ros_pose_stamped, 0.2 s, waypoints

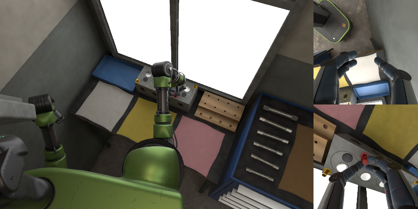R 581 -317 139, 2 6 -100, -9 99 6, 4, tips 0 -13 145, 12 12 147, -12 6 146. L 468 269 214, 0 0 -100, 76 64 0, 40, tips 0 29 146, 12 -28 147, -12 -28 147. Base. Camera -28 -263 1247, 44 4 -90, -6 -100 -7
right_pose: {position: {x: 0.5805, y: -0.3165, z: 0.1391}, orientation: {x: -0.045, y: 0.998, z: 0.031, w: 0.012}}
right_gripper: {position: 0.0043}
right_thumb: {thumb_x: 0.0000, thumb_y: -0.0125, thumb_z: 0.1453}
right_index: {index_x: 0.0115, index_y: 0.0119, index_z: 0.1473}
right_middle: {middle_x: -0.0115, middle_y: 0.0058, middle_z: 0.1457}
left_pose: {position: {x: 0.4684, y: 0.2687, z: 0.2139}, orientation: {x: 0.421, y: 0.907, z: 0.000, w: 0.000}}
left_gripper: {position: 0.0400}
left_thumb: {thumb_x: 0.0000, thumb_y: 0.0291, thumb_z: 0.1456}
left_index: {index_x: 0.0115, index_y: -0.0280, index_z: 0.1466}
left_middle: {middle_x: -0.0115, middle_y: -0.0280, middle_z: 0.1466}
base: {forward: 0.0000, left: 0.0000, turn_left: 0.000}

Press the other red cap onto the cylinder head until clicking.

right_pose: {position: {x: 0.5803, y: -0.3172, z: 0.1363}, orientation: {x: -0.045, y: 0.998, z: 0.031, w: 0.012}}
right_gripper: {position: 0.0000}
right_thumb: {thumb_x: 0.0000, thumb_y: -0.0097, thumb_z: 0.1443}
right_index: {index_x: 0.0115, index_y: 0.0060, index_z: 0.1453}
right_middle: {middle_x: -0.0115, middle_y: 0.0057, middle_z: 0.1454}
left_pose: {position: {x: 0.4685, y: 0.2687, z: 0.2138}, orientation: {x: 0.421, y: 0.907, z: 0.000, w: 0.000}}
left_gripper: {position: 0.0398}
left_thumb: {thumb_x: 0.0000, thumb_y: 0.0289, thumb_z: 0.1459}
left_index: {index_x: 0.0115, index_y: -0.0278, index_z: 0.1469}
left_middle: {middle_x: -0.0115, middle_y: -0.0278, middle_z: 0.1469}
base: {forward: -0.0001, left: -0.0002, turn_left: 0.000}
